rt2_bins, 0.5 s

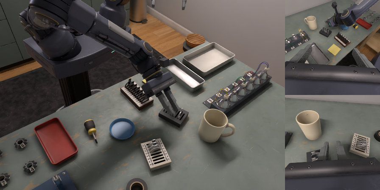R 641 -80 96, 83 -12 -54, -7 -99 12, 20. L 370 200 283, 51 -67 -54, -81 -59 -2, 110. Camera 873 -530 666, -44 54 -72, 73 68 5

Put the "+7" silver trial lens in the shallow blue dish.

0 127 169 120 113 121 168 209 128 128 128 128 128 128 0
